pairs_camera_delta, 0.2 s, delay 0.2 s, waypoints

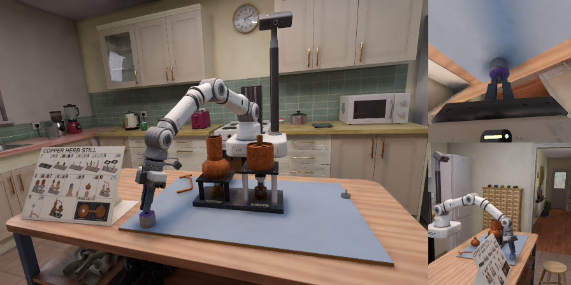R -219 206 692, -18 98 -4, 69 10 -72, 11. Base. Camera 402, -7 -98 -20

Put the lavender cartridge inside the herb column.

position x=+2 y=-21 z=+0 rotation rx=+0.0 ry=+0.2 rz=+0.0 grip=-3 | base forward=+0 left=+0 turn_left=+0.0
